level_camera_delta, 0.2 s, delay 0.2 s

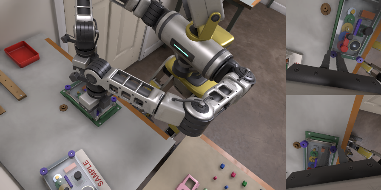R -100 683 595, 0 100 0, 26 0 96, 26. L -39 683 428, 0 100 0, 63 0 77, 19. Base. Camera 737, 15 78 60, 98 -18 0

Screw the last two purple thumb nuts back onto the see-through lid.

R500500500500507500500 L500500501500509500482 B500500500
